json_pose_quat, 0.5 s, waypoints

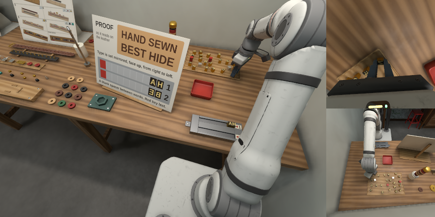R 651 -26 26, 0 0 -100, -86 51 0, 17. Base. Camera -8 170 541, 54 16 -83, 29 -96 0
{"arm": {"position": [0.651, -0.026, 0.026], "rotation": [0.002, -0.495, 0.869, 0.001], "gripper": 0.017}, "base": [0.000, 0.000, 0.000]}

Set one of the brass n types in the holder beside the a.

{"arm": {"position": [0.643, -0.026, 0.074], "rotation": [0.002, -0.499, 0.867, 0.001], "gripper": 0.010}}
